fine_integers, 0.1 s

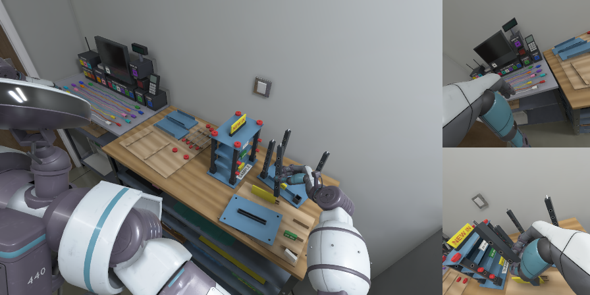R 532 -553 198, 24 83 -51, 93 -35 -14, 14, tips 21 41 153, 34 75 155, 9 75 155. L 600 549 242, -1 0 -100, -100 0 1, 119, tips 21 14 152, 30 -130 154, 6 -130 154. Base. Camera -126 -452 890, 72 16 -67, 26 -96 5
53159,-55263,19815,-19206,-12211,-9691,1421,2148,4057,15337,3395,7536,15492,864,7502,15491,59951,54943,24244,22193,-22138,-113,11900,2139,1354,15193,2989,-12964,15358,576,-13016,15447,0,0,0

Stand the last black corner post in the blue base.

54837,-60405,18977,-19116,-11569,-11685,0,2270,5520,14933,3266,6768,15287,818,6741,15195,59945,54970,24243,22197,-22138,-121,11900,2136,1351,15194,2990,-12958,15360,574,-13010,15448,5,-2,0
